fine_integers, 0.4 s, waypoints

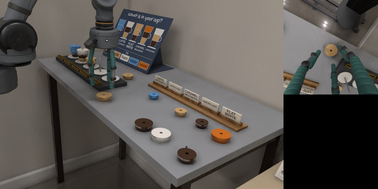R 447 -126 74, 0 1 -100, -93 36 0, 74. Base. Camera -18 -987 444, 55 74 -39, 81 -58 5
44657,-12621,7387,-17782,25830,83,7352,0,0,0

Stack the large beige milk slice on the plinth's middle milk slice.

44558,-12467,3980,-17784,25827,14,7351,2,-15,-1
